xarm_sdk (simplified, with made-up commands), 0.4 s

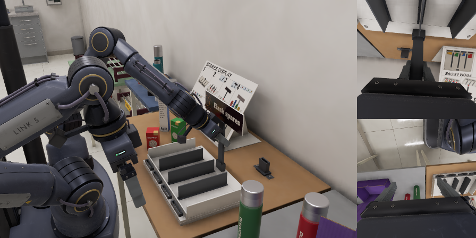R 164 -381 293, 20 0 -98, 0 100 0, 110. L 563 -78 135, 68 0 -73, 0 100 0, 29. Base. Camera 64 -886 667, 35 84 -43, 92 -39 -3
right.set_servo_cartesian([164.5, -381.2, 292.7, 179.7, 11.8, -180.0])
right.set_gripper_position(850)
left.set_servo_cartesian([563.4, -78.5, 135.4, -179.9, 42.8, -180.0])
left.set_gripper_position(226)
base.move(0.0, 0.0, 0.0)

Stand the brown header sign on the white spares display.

right.set_servo_cartesian([164.6, -381.1, 292.8, 179.8, 11.8, -180.0])
left.set_servo_cartesian([563.3, -78.1, 124.5, -179.7, 43.0, -179.9])
left.set_gripper_position(0)
